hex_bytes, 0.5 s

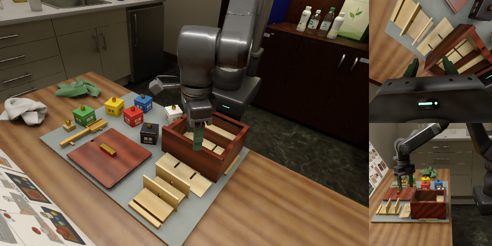R 53 368 421, 7 100 -2, -18 3 98, 62. Base. Camera 539, 5 61 79, 100 -8 0

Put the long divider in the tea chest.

7E077A83F802793385703800800800
